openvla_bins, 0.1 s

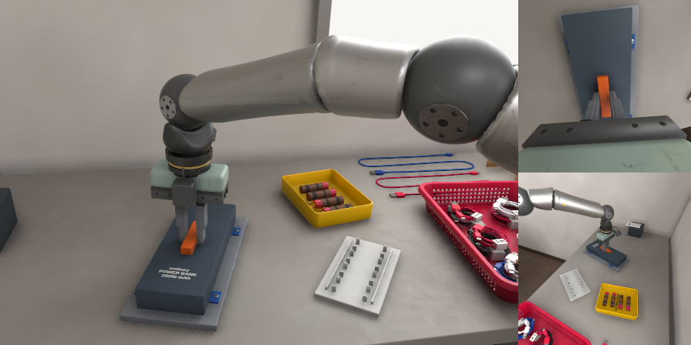R -108 100 754, -3 90 44, 99 8 -10, 17. Camera 1301, 3 -90 -43

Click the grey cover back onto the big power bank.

128 129 129 128 128 128 0
